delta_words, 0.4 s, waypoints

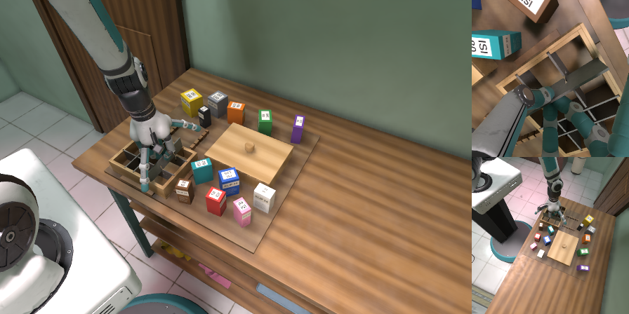R -197 595 539, 13 99 1, -85 11 51, 1, tips 0 -6 146, 112 -36 129, 6 8 144, -6 8 144, -112 -36 129. Base. Camera 685, 0 75 67, 100 1 0

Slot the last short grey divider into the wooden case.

R right 3 down 4 near 2 tipnear 1 cw 1 tipleft 1 close 1t500517488i500500500m493491493r507490493l500500500
